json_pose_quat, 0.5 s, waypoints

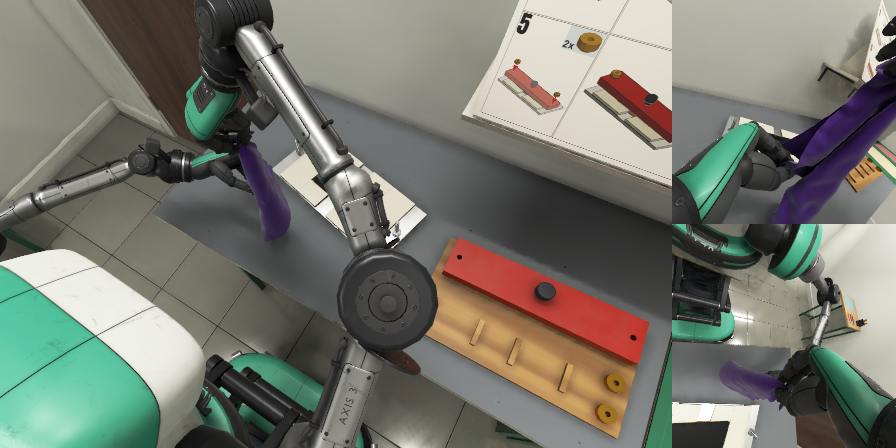R 476 123 309, 31 2 -95, -75 62 -23, 0, tips 16 43 123, 21 55 125, 4 52 124, -12 48 122, -28 51 109. L 487 157 130, -9 -91 -40, -99 10 -1, 0, tips 15 -39 125, 22 -50 126, 5 -48 126, -13 -47 122, -27 -49 109. Base. Camera 250 -245 783, 33 31 -89, 52 -85 -10
{"right": {"position": [0.476, 0.123, 0.309], "rotation": [0.147, -0.434, 0.887, -0.058], "gripper": 0.000, "thumb": [0.016, 0.043, 0.123], "index": [0.021, 0.055, 0.125], "middle": [0.004, 0.052, 0.124], "ring": [-0.012, 0.048, 0.122], "little": [-0.028, 0.051, 0.109]}, "left": {"position": [0.487, 0.157, 0.130], "rotation": [0.404, 0.558, -0.623, 0.370], "gripper": 0.000, "thumb": [0.015, -0.039, 0.125], "index": [0.022, -0.050, 0.126], "middle": [0.005, -0.048, 0.126], "ring": [-0.013, -0.047, 0.122], "little": [-0.027, -0.049, 0.109]}, "base": [0.000, 0.000, 0.000]}

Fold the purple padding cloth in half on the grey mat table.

{"right": {"position": [0.475, 0.123, 0.309], "rotation": [0.144, -0.433, 0.888, -0.056], "thumb": [0.017, 0.056, 0.118], "index": [0.020, 0.045, 0.121], "middle": [0.004, 0.048, 0.123], "ring": [-0.012, 0.049, 0.122], "little": [-0.027, 0.051, 0.109]}, "left": {"position": [0.485, 0.192, 0.148], "rotation": [0.361, 0.577, -0.660, 0.318], "thumb": [0.017, -0.060, 0.117], "index": [0.020, -0.038, 0.121], "middle": [0.005, -0.041, 0.122]}}
